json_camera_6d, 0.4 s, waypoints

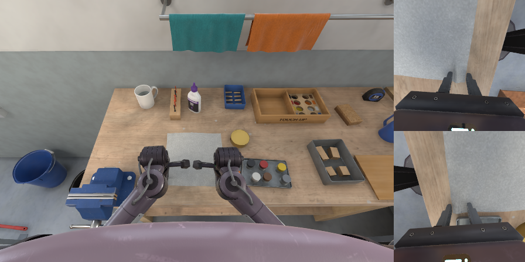R 87 194 685, 0 54 84, 0 -84 54, 36. L -123 192 686, 0 55 83, 0 83 -55, 33. Base. Head 0 56. Camera 689, 0 -56 -83
{"right": {"position": [0.087, 0.194, 0.685], "rotation": [-1.000, -0.005, 0.000, 0.004, -0.839, 0.544], "gripper": 0.036}, "left": {"position": [-0.123, 0.192, 0.686], "rotation": [1.000, 0.000, 0.000, 0.000, 0.835, -0.551], "gripper": 0.033}, "base": [0.000, 0.000, 0.000], "head": [-0.001, 0.978]}

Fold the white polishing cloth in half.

{"right": {"position": [0.087, 0.196, 0.686], "rotation": [-1.000, 0.002, -0.004, -0.004, -0.833, 0.554], "gripper": 0.030}, "left": {"position": [-0.123, 0.194, 0.687], "rotation": [1.000, 0.000, 0.001, 0.001, 0.830, -0.558], "gripper": 0.027}, "base": [0.000, 0.000, 0.000], "head": [-0.001, 0.978]}
